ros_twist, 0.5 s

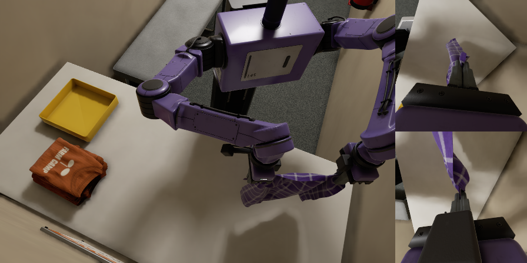R 525 -194 379, 5 -1 -100, 98 -21 5, 2. L 577 48 379, 6 -1 -100, 98 -21 6, 6. Base. Camera 737 -414 1093, -47 12 -87, 21 98 2

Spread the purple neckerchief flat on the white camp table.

right_twist: {linear: {x: 0.122, y: -0.069, z: -0.017}, angular: {x: -0.08, y: -0.48, z: 0.08}}
right_gripper: {position: 0.004}
left_twist: {linear: {x: 0.105, y: -0.043, z: -0.018}, angular: {x: -0.08, y: -0.46, z: 0.07}}
left_gripper: {position: 0.007}
cmd_vel: {linear: {x: 0.000, y: 0.000}, angular: {z: 0.000}}
